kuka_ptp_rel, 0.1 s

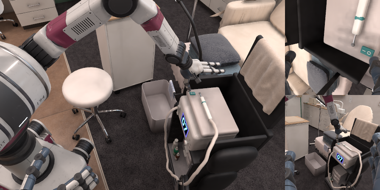R joints 133 77 68 139 0 -20 -8, 437 -76 1123, 15 99 -7, 96 -13 24, 126, tips 0 -75 145, 23 74 147, 0 74 147, -23 74 147. L joints 148 18 -23 96 -29 8 36, 676 547 876, 56 31 -77, -65 -41 -64, 126, tips 0 75 144, 23 -99 133, 0 -72 147, -23 -98 133. Torso joints 129. Camera 659 -182 1593, -22 59 -77, 93 36 1

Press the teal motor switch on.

L: PTP_REL {A1 3.05, A2 -1.50, A3 -1.16, A4 4.01, A5 0.26, A6 0.81, A7 -0.19}
